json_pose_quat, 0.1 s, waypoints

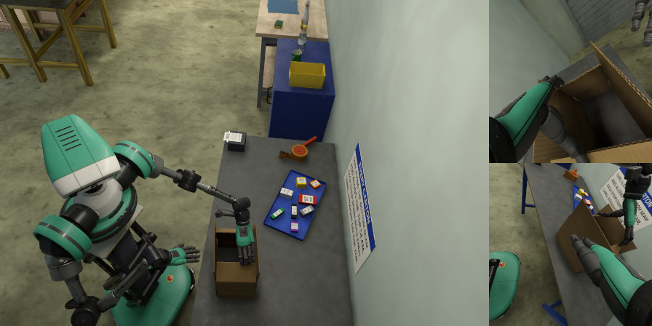R 332 -20 1049, -8 -10 -99, 47 87 -13, 30, tips 55 104 75, 26 144 97, 5 153 102, -17 142 101, -40 123 85. L 553 170 1036, 1 0 -100, -54 84 0, 96, tips 16 37 106, 21 -129 107, 4 -131 108, -13 -131 105, -30 -124 85. Base. Camera 819 -485 2457, -24 60 -76, 91 41 3
{"right": {"position": [0.332, -0.020, 1.049], "rotation": [0.026, -0.246, -0.967, 0.060], "gripper": 0.030, "thumb": [0.055, 0.104, 0.075], "index": [0.026, 0.144, 0.097], "middle": [0.005, 0.153, 0.102], "ring": [-0.017, 0.142, 0.101], "little": [-0.040, 0.123, 0.085]}, "left": {"position": [0.553, 0.170, 1.036], "rotation": [0.003, -0.280, 0.960, -0.002], "gripper": 0.096, "thumb": [0.016, 0.037, 0.106], "index": [0.021, -0.129, 0.107], "middle": [0.004, -0.131, 0.108], "ring": [-0.013, -0.131, 0.105], "little": [-0.030, -0.124, 0.085]}, "base": [0.000, 0.000, 0.000]}

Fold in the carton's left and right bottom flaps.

{"right": {"position": [0.333, -0.020, 1.049], "rotation": [0.024, -0.252, -0.966, 0.059], "thumb": [0.056, 0.104, 0.074], "middle": [0.004, 0.153, 0.101], "ring": [-0.018, 0.145, 0.097], "little": [-0.040, 0.122, 0.085]}, "left": {"position": [0.553, 0.170, 1.021], "rotation": [0.001, -0.268, 0.963, -0.007], "thumb": [0.016, 0.036, 0.106], "ring": [-0.013, -0.130, 0.105], "little": [-0.031, -0.125, 0.083]}, "base": [0.000, 0.000, -0.001]}
